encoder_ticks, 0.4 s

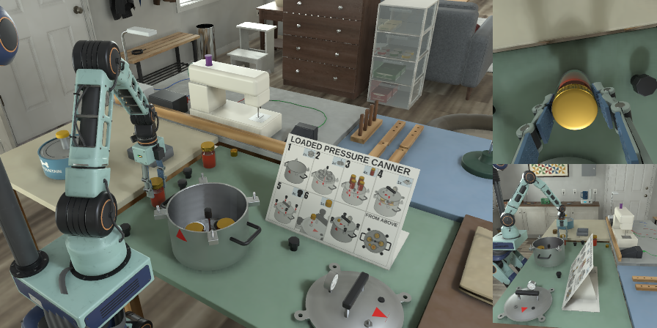R joints -25 29 4 113 -3 38 115, 423 209 835, 0 0 -100, 99 10 0, 56. Torso joints 298. Base. Camera -410 -775 1692, 69 49 -53, 56 -83 -4
1761,2378,2088,3338,2013,2476,3355,56,298,0,0,2048

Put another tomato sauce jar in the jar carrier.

1772,2316,2089,3339,2021,2537,3338,46,298,0,0,2048
